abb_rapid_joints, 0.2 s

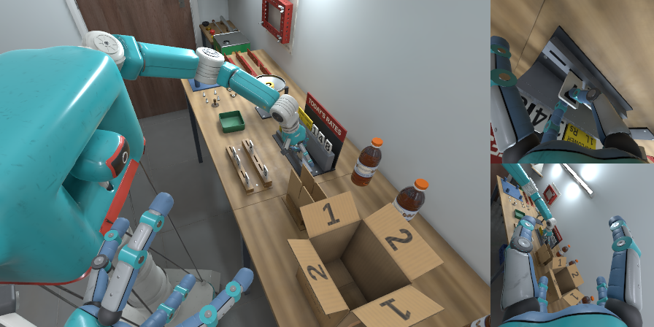R joints 21 46 30 130 -66 72 -106, 349 -258 521, 37 93 -7, 93 -37 2, 126, tips 0 -73 123, 72 0 123, 0 72 123, -72 0 123. L joints 53 47 -62 73 -128 65 -117, 594 354 84, 35 14 -92, -86 -35 -38, 0, tips 0 2 121, 96 0 108, 0 -11 125, -96 0 108. Torso joints 592. Base. Camera 425 -378 779, -3 69 -73, 100 3 -1
T_ROB_R: MoveAbsJ [20.9,46.0,29.7,129.9,-66.0,72.4,-105.8], vmax, fine, tool0;
T_ROB_R: g_MoveTo 126.1;
T_ROB_R: Set_thumb [0.0,-72.5,123.2];
T_ROB_R: Set_index [72.4,0.0,123.3];
T_ROB_R: Set_middle [0.0,72.4,123.3];
T_ROB_R: Set_ring [-72.4,0.0,123.3];
T_ROB_L: MoveAbsJ [53.1,47.4,-62.3,73.0,-128.0,65.4,-117.3], vmax, fine, tool0;
T_ROB_L: g_MoveTo 0.0;
T_ROB_L: Set_thumb [0.0,2.4,121.1];
T_ROB_L: Set_index [95.6,0.0,108.3];
T_ROB_L: Set_middle [0.0,-10.6,124.6];
T_ROB_L: Set_ring [-95.6,0.0,108.3];
Set_torso [591.8];
Set_base [0.0,0.0,0.0];

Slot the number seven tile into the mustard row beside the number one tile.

T_ROB_L: MoveAbsJ [54.2,46.0,-62.3,69.6,-125.8,66.3,-119.5], vmax, fine, tool0;
T_ROB_L: g_MoveTo 0.4;
T_ROB_L: Set_thumb [0.0,-1.1,118.8];
T_ROB_L: Set_index [98.3,0.0,105.5];
T_ROB_L: Set_middle [0.0,-2.7,120.9];
T_ROB_L: Set_ring [-98.3,0.0,105.5];
